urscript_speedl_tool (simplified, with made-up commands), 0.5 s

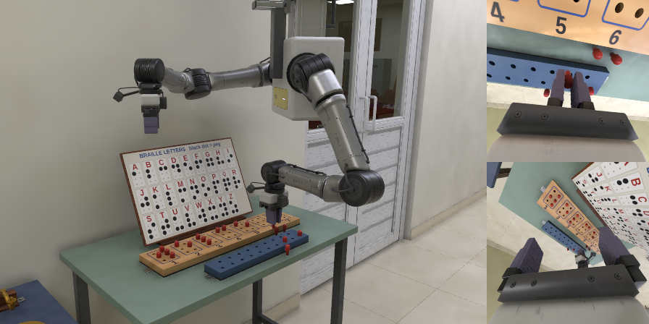R -284 184 1293, 0 100 0, -15 0 99, 94. L 109 520 1381, 0 100 0, 73 0 69, 14. Base. Camera 581, 0 22 98, 100 -1 0

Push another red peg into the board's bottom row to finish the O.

right: speedl(in_tool([0.000, 0.000, 0.000, 0.00, 0.00, 0.00]), a=5)
right: rq_move(0)
left: speedl(in_tool([0.161, -0.061, 0.011, 0.00, 0.00, 0.00]), a=5)
left: rq_move(254)
set_base([0.000, 0.000, 0.000])
